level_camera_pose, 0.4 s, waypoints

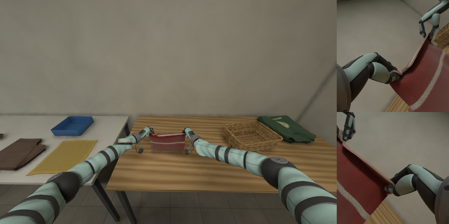R 104 520 582, -24 69 68, -24 -72 65, 0, tips 17 30 105, 18 42 105, 4 34 101. L -104 521 582, 45 69 57, -43 72 -54, 0, tips 12 -33 104, 18 -39 105, 4 -41 106. Base. Head 0 30. Camera 732, 0 52 86, 100 0 0
R526630395476569568476428565000t500500500i500500500m500500500 L474630395545569557457572446000t500500500i500500500m500500500 B500500500 E500500

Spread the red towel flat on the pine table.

R526630396476569568476428565000t500536479i496475485m500495497 L474630396544569557457572445000t506465479i495524485m501514491 E500501
